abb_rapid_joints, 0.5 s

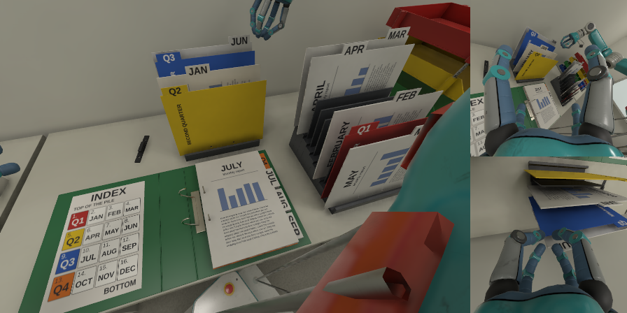R joints 40 55 -24 59 79 -84 -23, 534 -479 1028, 14 30 -94, 92 31 24, 20, tips 0 -17 123, 16 0 123, 0 17 123, -16 0 123. L joints 23 43 -41 102 -63 30 -72, 451 90 1074, 31 -93 -18, 6 -17 98, 126, tips 0 73 123, 73 0 123, 0 -73 123, -73 0 123. Torso joints 626. Base. Head -40 52. Camera 134 -48 1214, 47 -40 -79, -64 -77 0
T_ROB_R: MoveAbsJ [39.7,55.3,-23.8,59.1,79.0,-84.4,-23.1], vmax, fine, tool0;
T_ROB_R: g_MoveTo 20.0;
T_ROB_R: Set_thumb [0.0,-16.7,123.0];
T_ROB_R: Set_index [16.3,0.0,123.1];
T_ROB_R: Set_middle [0.0,16.7,122.9];
T_ROB_R: Set_ring [-16.4,0.0,123.0];
T_ROB_L: MoveAbsJ [23.0,43.3,-40.7,101.6,-63.2,29.6,-71.8], vmax, fine, tool0;
T_ROB_L: g_MoveTo 126.1;
T_ROB_L: Set_thumb [0.0,72.7,123.1];
T_ROB_L: Set_index [72.8,0.0,123.1];
T_ROB_L: Set_middle [0.0,-72.8,123.1];
T_ROB_L: Set_ring [-72.8,0.0,123.1];
Set_torso [626.5];
Set_base [0.0,0.0,0.0];
Set_head [-40.0,51.9];

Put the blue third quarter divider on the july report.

T_ROB_R: MoveAbsJ [40.2,54.5,-24.5,57.7,77.9,-83.5,-24.1], vmax, fine, tool0;
T_ROB_R: g_MoveTo 20.1;
T_ROB_R: Set_thumb [0.0,-16.3,123.0];
T_ROB_R: Set_index [16.5,0.0,123.1];
T_ROB_R: Set_middle [0.0,16.5,122.9];
T_ROB_R: Set_ring [-15.8,0.0,123.0];
T_ROB_L: MoveAbsJ [23.0,43.2,-40.7,101.5,-63.1,29.7,-71.9], vmax, fine, tool0;
